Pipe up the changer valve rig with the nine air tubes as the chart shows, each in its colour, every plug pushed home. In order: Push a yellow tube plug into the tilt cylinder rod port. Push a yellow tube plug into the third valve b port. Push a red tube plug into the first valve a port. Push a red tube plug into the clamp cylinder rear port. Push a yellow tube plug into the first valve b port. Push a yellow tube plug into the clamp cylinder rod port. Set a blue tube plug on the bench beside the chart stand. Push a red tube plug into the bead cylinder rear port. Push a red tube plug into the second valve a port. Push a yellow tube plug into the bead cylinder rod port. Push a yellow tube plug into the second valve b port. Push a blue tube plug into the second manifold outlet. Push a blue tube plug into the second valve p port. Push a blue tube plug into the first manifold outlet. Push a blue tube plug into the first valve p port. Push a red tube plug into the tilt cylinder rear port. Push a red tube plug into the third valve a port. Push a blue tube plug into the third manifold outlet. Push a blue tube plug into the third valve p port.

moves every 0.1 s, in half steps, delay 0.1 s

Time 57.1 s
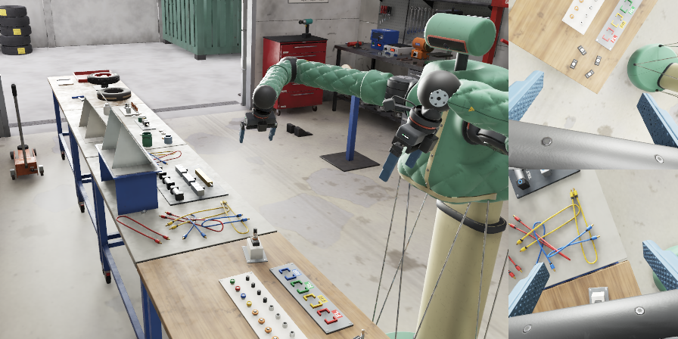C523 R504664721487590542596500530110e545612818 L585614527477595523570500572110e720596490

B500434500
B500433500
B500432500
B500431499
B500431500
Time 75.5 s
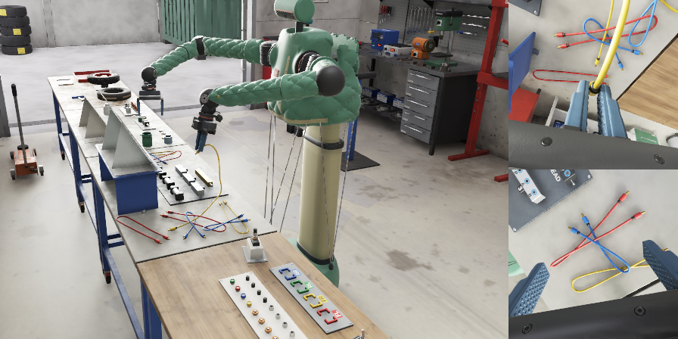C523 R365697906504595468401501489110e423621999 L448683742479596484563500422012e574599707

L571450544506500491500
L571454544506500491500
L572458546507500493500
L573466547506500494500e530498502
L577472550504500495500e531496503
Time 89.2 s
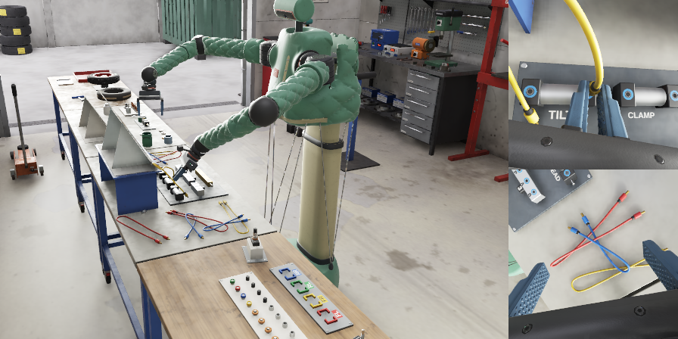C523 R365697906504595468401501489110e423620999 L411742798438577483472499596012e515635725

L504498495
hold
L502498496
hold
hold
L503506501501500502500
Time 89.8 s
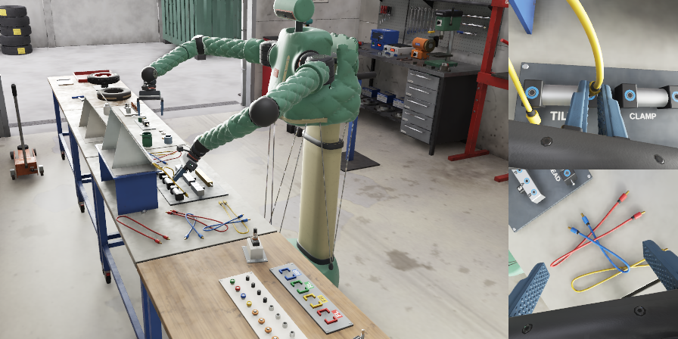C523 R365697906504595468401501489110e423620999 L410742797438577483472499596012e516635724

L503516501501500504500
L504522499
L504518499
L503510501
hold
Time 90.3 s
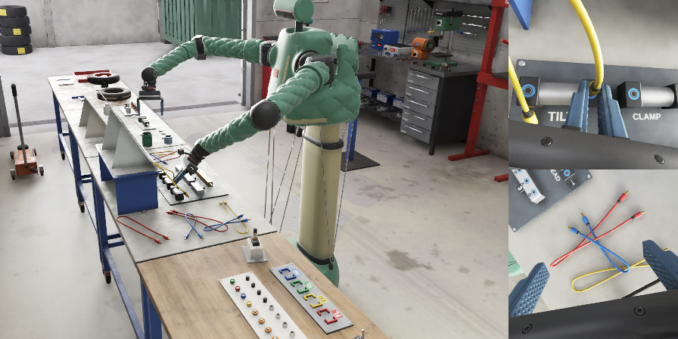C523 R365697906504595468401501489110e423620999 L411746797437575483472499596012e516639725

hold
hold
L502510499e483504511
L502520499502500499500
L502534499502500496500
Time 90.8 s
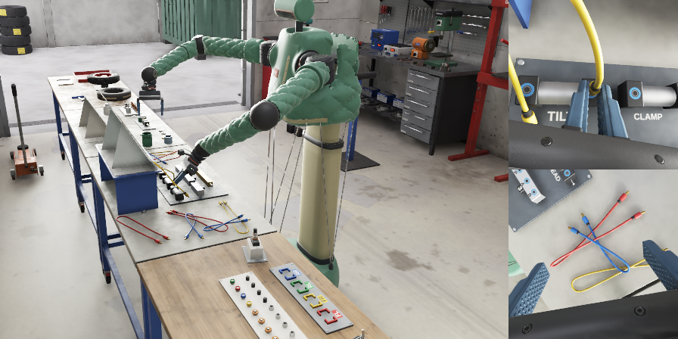C523 R365697906504595468401501489110e423620999 L411747797436575483472499596012e516639725

L500542500501500494500
L499542498
L502530499
L502516499e487498506
L503500501502502496500e491494504
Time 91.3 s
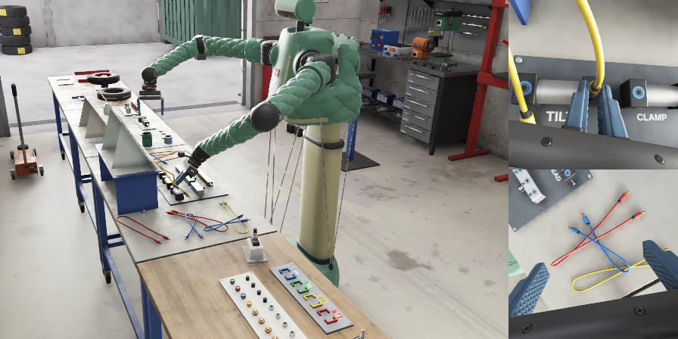C523 R365697906504595468401501489110e422620999 L411749797436575482472499596012e515641726

L503494501502502499500e492492503
L503492501
L503490501
hold
hold
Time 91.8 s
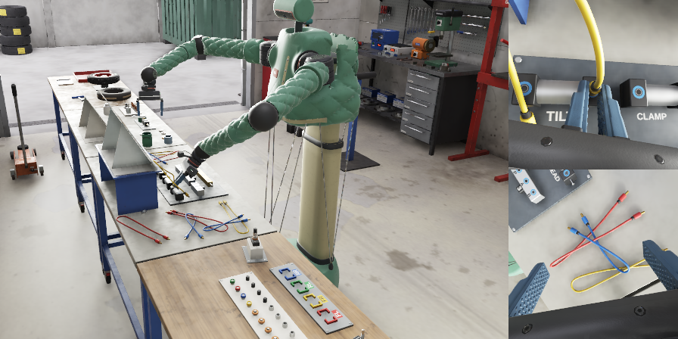C523 R365697906504595468401501489110e423620999 L411749797437576483472499596012e515640725

hold
L503490501501500502510
L503492501501500502509
hold
hold
hold
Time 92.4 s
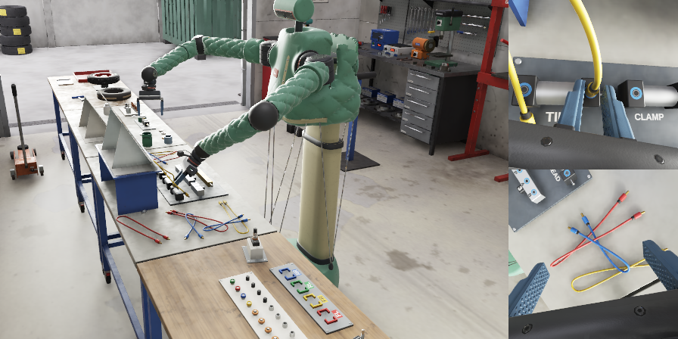C523 R365697906504595468401501489110e423620999 L410748797437576483472498596021e516639725

L506496498
L509490499
L518476502
L529460507
L541436511e513464487
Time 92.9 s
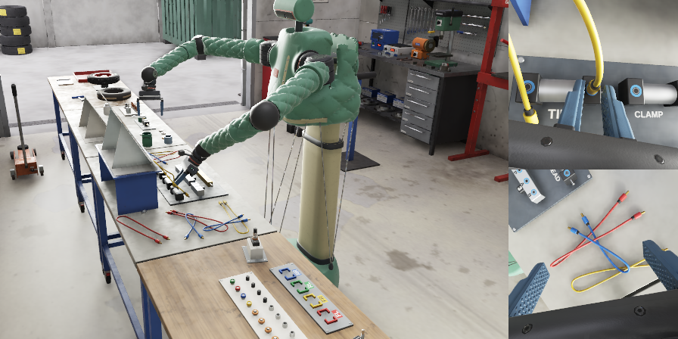C523 R365697906504595468401501489110e423620999 L412746797437576483472498596021e517639724

L552420513e519452482
L568414515502500496500e530452480
L582418515503500491505e538450477
L584436506508500483500e540450478
L573460494512500475500e537448480
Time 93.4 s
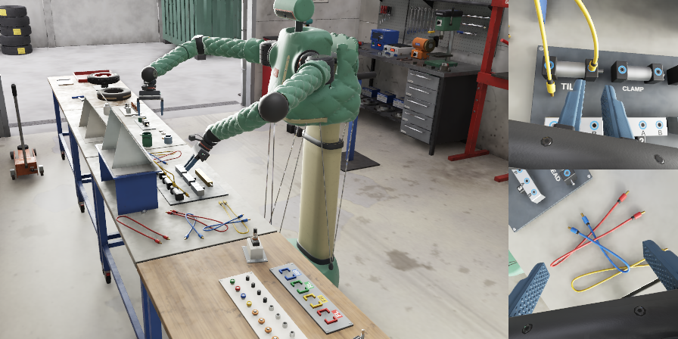C523 R365697906504595468401501489110e423620999 L427728801439577484472498596021e526627718

L548488478518500466500e523444487
L522512461523500458500
L499526452526498453500
L489534447528498452500
L473540446528498455500
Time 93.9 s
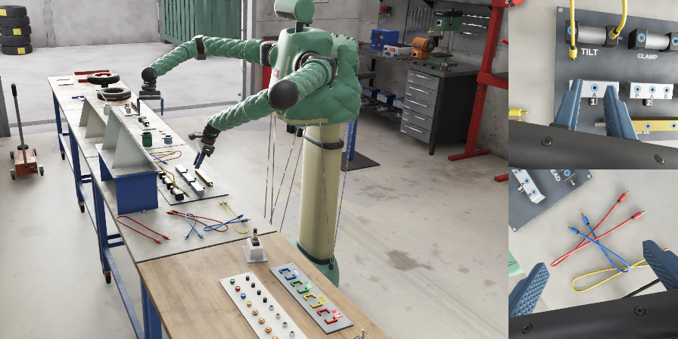C523 R365697906504595468401501489110e423620999 L436726795465594498471491595026e532615715

L463544448526496461500
L462542458522496468500
L468534466516498477500e454536521
L482520481510498486500
L497504492
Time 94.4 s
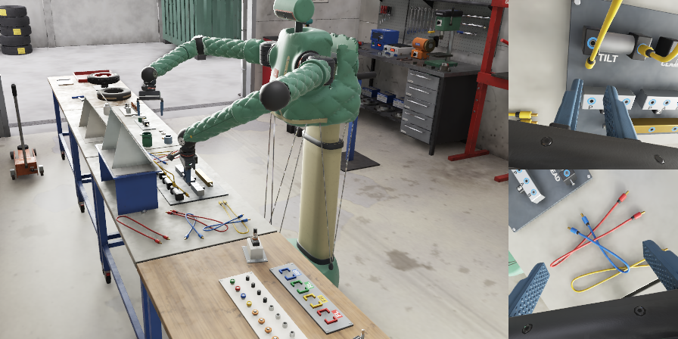C523 R365697906504595468401501489110e423620999 L427737783496598518464482592026e524618718

hold
hold
hold
hold
L502500499
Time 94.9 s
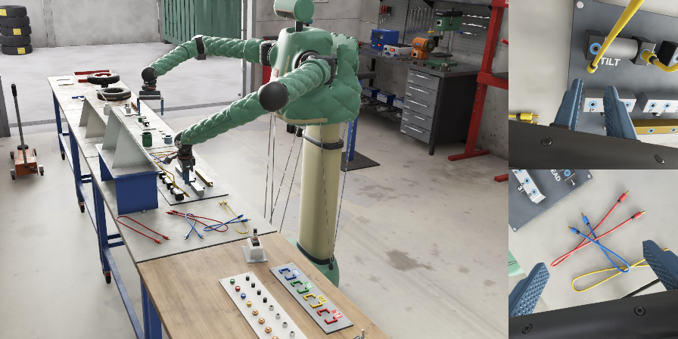C523 R365697906504595468401500489110e423620999 L427738782498598519463482591026e524618719

L502500499
hold
hold
hold
L502516503497502502497
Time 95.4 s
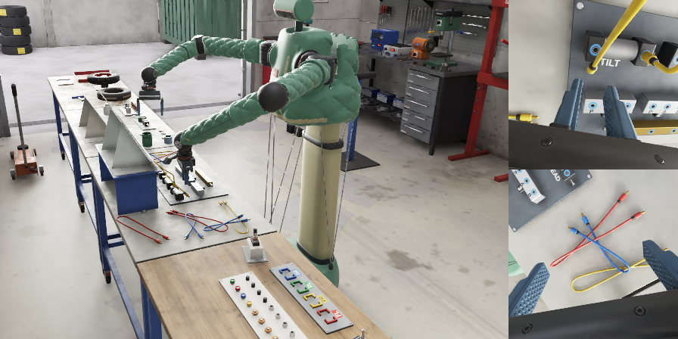C523 R365697906504595468401501489110e423620999 L426738782498598519463482591026e523618719

L502534506494504506500
L504550509494506509500
L503554508494506509500e476534514
L503554508496504508500e472532516
L502544506e472526516
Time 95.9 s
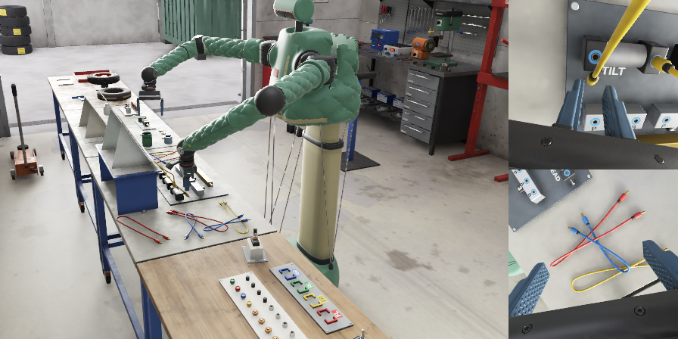C523 R365697906504595468401501489110e423620999 L426750784493599515468484593023e520624721

L501532504e480528513
Re490510485 L502522503e485528510
L504512502e488520508
Le490512507
hold
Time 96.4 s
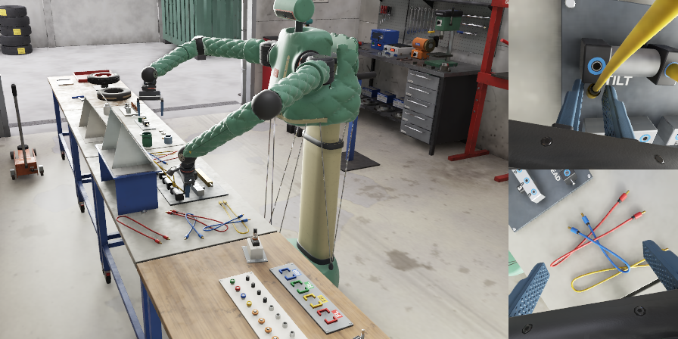C523 R365697906504595468401501489110e423621999 L426756785493599515468484593023e518627722

L502496499498500501477
hold
hold
hold
hold
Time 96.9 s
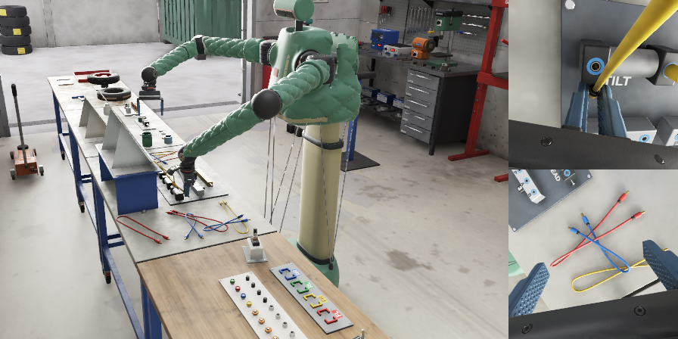C523 R365697906504595468401501489110e423620999 L426756785492599514468484593012e518627722

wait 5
L504496499
hold
hold
hold
L503472501
L503444505
L505414518501500497500e499462498
L507398532501500494500e489448502
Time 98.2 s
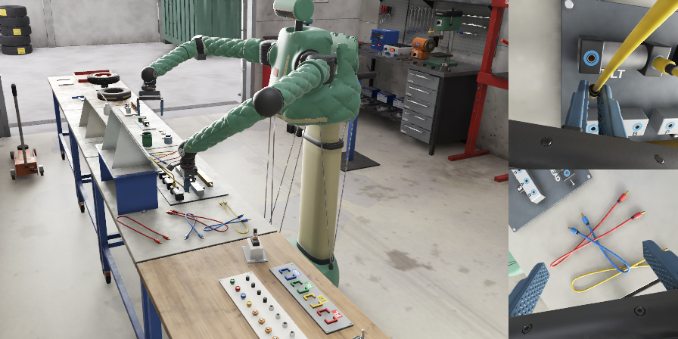C523 R365697906504595468401501489110e423620999 L427747786493599514468484593012e520622721

L507382546500500493500
L510382554500500493500e482444512
Re487500485 L509376559500500493500e480442513
L509384559501500490500e475448517
L495400564499500488500e452456532
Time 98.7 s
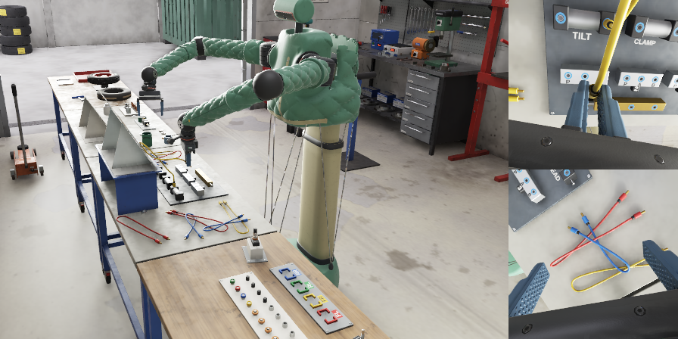C523 R365697906504595468401501489110e423622999 L428719799498599514467486593012e519608722

L475430570500500486500e429474545
L448460581500500483500e399498565
L425484586499500481500e378510584
L416506590498502479500e372530596
L412506591499502481500e376536605
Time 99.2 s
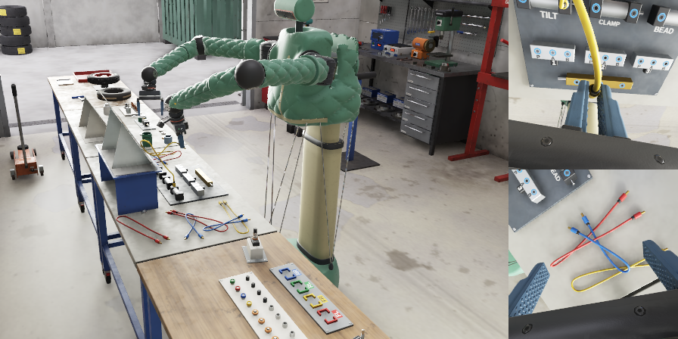C523 R365697906504595468401501489110e423620999 L414708821515598513466493594012e495602739

L414506580500502483500e387540608
L413502568500500486500
L415502553499500488500
L422506545497502492500
L446524548496506501500e437540586
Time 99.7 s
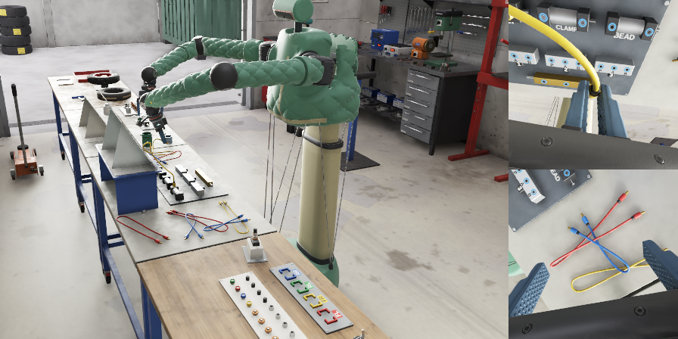C523 R365697906504595468401500489110e423621999 L391710837529595512466498594012e473610762

L472546555493508512500e451528571
L506568563492512524500
L531580568491514533500
L542580566490514538500
L542566559489512544500e481502532
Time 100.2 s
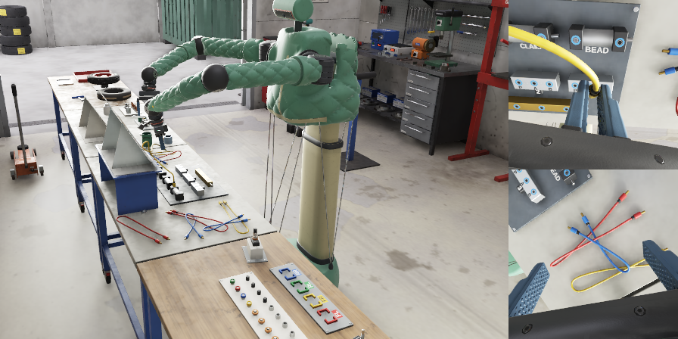C523 R365697906504595468401501489110e423620999 L391725852513599504475499597012e467613771

L539548544489512548500e486480526
L541532533490512553500
L540520524490512553500
L541516521491512552500
L535520520492510553500
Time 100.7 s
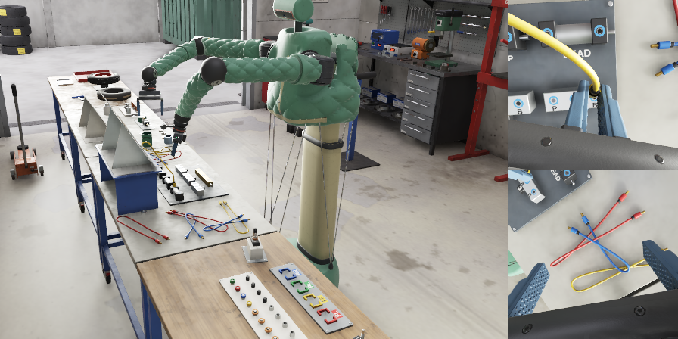C523 R365697906504595468401501489110e423620999 L400736862470595495485500599012e465607775

L529526519496508551500e503584483
L518528512496506541500e513610477
L509528506497504531500e514600481
L503516501498502518500
L503504501498500508500
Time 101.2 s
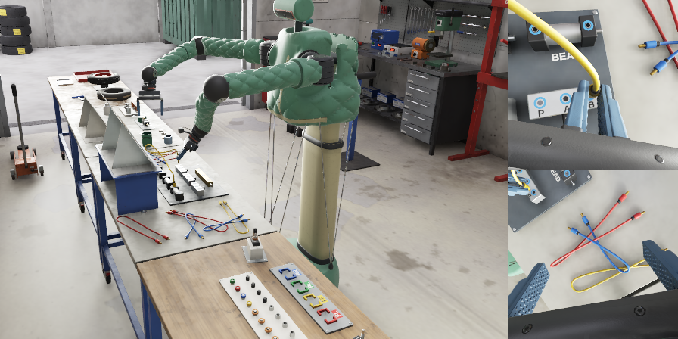C523 R365697906504595468401501489110e423620999 L405744866438578495491499600012e467626770

L501496502499500503500
hold
hold
L503506498
L503512498498500501500
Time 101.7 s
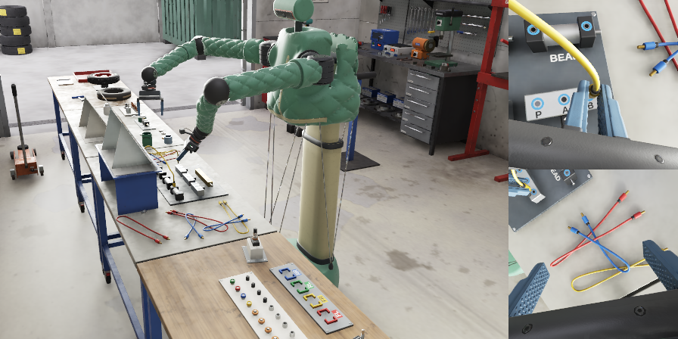C523 R365697906504595468401501489110e423620999 L405744866437577494490500600012e468627770

L503512501
L502508499
L503510501
L504512499
L504508499
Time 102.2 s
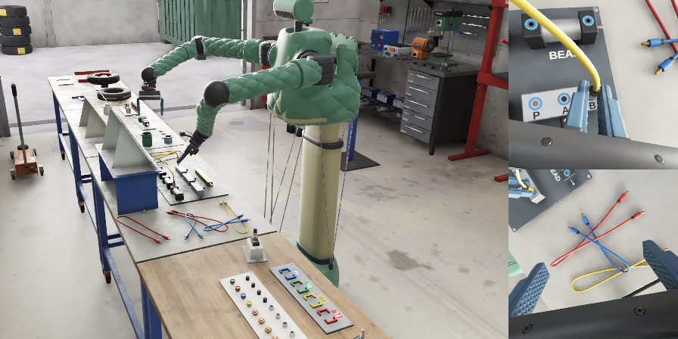C523 R365697906504595468401501489110e423620999 L405747866437577494490500600012e467630771

L503504498
hold
hold
L503510501e493506512
L503520501e495520513
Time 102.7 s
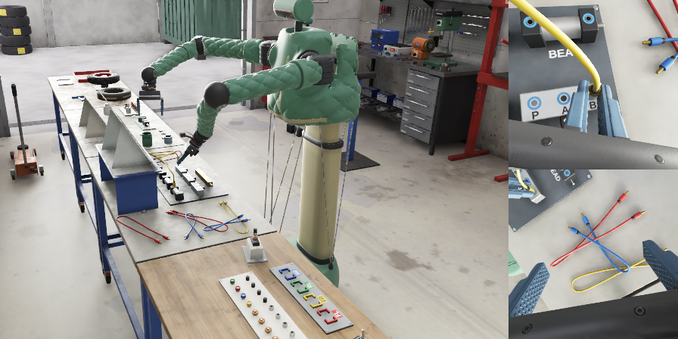C523 R365697906504595468401501489110e423620999 L405748866436577494490500600012e468631771

L502532499501500497500e506544501
L500540500501500494500e516568492
L502536499e514560496
L502532499e503534505
L502518499501500494500e497510507
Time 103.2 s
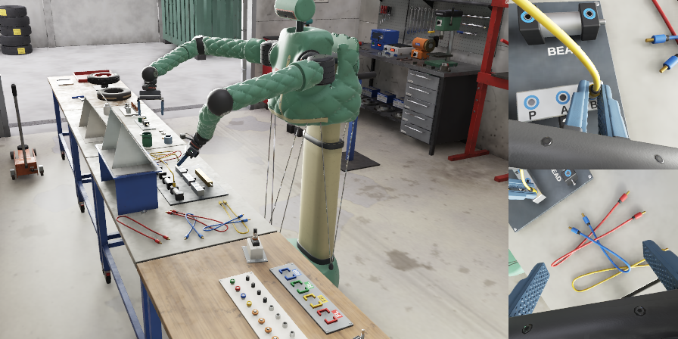C523 R365696906504595468401500489110e423620999 L405751866436576493490500600012e470638769

L503502501501500497500e498500501
L504496499e498498501
L504492499e498498504
L504492499500500500500e498500504
Le498502504
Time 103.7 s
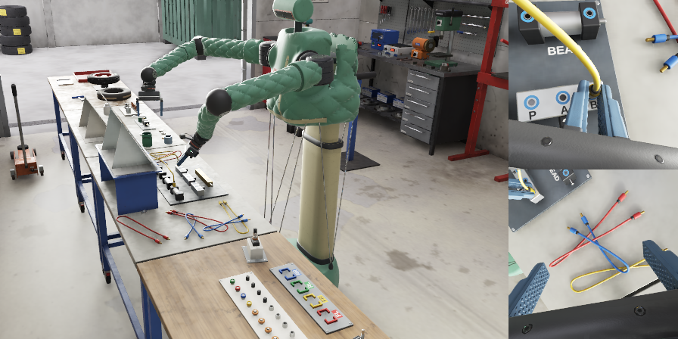C523 R364697906504595468401501489110e423621999 L405751866437577494490500599012e470638768

hold
hold
L503492501500500500510
L504492499500500500509
hold
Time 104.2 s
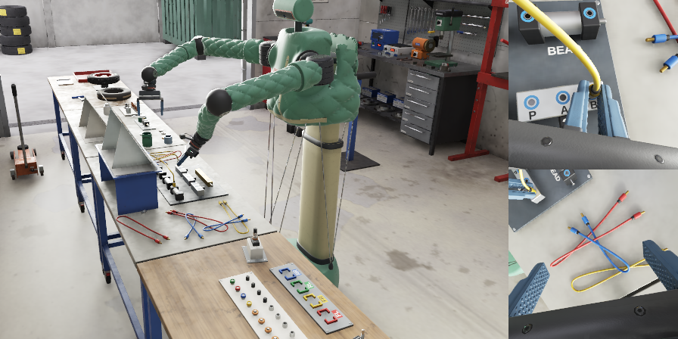C523 R365697906504595468401501489110e423620999 L405750866437577494490500599022e470638768

hold
hold
L503498501
L507492500
L516478502
L524464500e499480496
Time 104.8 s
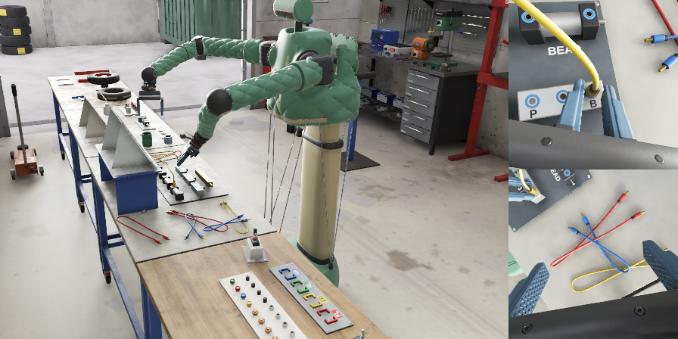C523 R365697906504595468401501489110e423621999 L406749866437577493490500599021e470637768

L536444503e500468493
L543428503e502458489
L544426504e502456489
L536436503e502460492
L523460502
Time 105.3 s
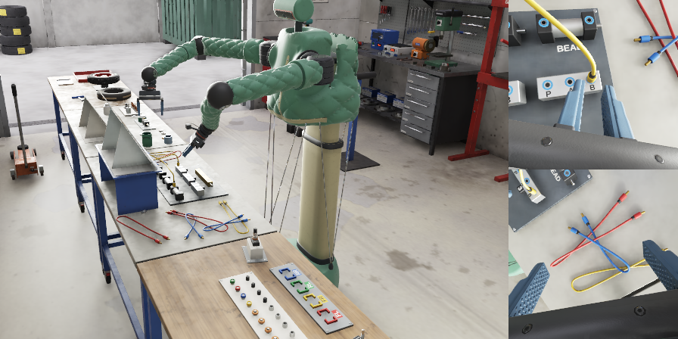C523 R365697906504595468401501489110e423621999 L415734867436577494490500600021e471627764

hold
hold
hold
hold
R504494499 L504496499
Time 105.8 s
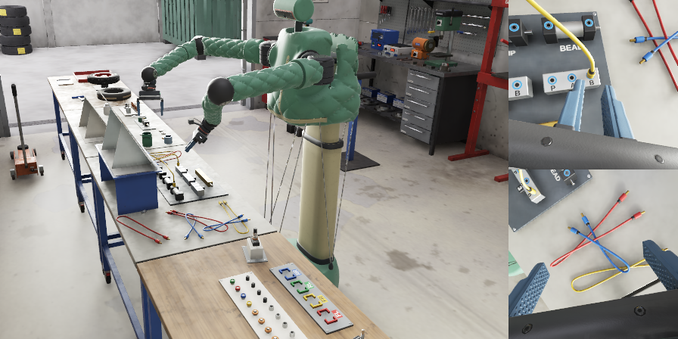C523 R365697906504595468401501489110e423620999 L416731867437577494490500599021e472625764

Re493512490 Le498506501
Re493520490 Le498510501
Re493526490 L502496499e498510501
Re493526490 Le499510498
Re493528490 Le501512497
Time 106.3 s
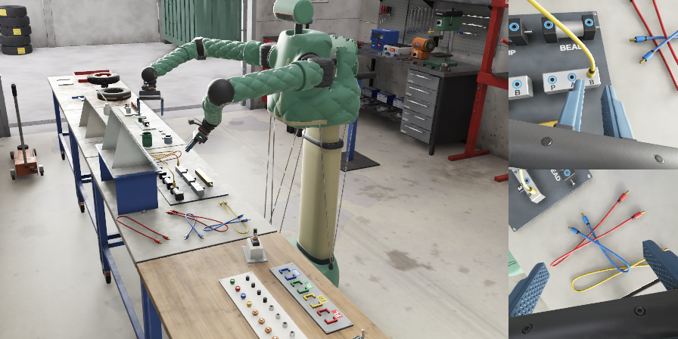C523 R365697906504595468401501489110e423623999 L416731867437577493490500599021e472626763

Re494534492 Le501516497
Re494532492 Le499514498
Re493532490 Le502512499
Re493532490 Le502514499
Re493536490 Le502514499
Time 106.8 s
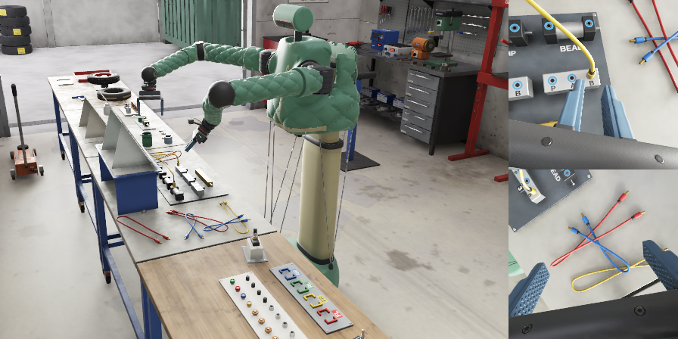C523 R365697906504595468401501489110e424630999 L416731867436577493490500599021e473629762

Re493536490 L502498499e503516498
Re493532490 Le502514499
Re492526488 Le502514499
R503498498
Re492516488 L504502499e498510501
